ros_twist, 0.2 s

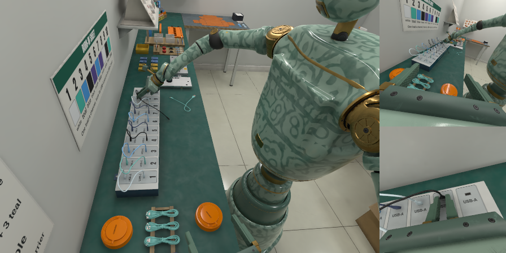R 611 -482 74, 72 -3 -69, -5 -100 0, 14. L 408 312 227, 22 -95 -20, -97 -23 -1, 110. Base. Camera 532 495 717, -17 -73 -66, -99 15 9

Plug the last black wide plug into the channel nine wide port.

right_twist: {linear: {x: 0.000, y: 0.000, z: -0.032}, angular: {x: 0.00, y: 0.00, z: 0.00}}
right_gripper: {position: 0.000}
left_twist: {linear: {x: 0.000, y: 0.000, z: 0.000}, angular: {x: 0.00, y: 0.00, z: 0.00}}
left_gripper: {position: 0.110}
cmd_vel: {linear: {x: 0.000, y: 0.000}, angular: {z: 0.00}}
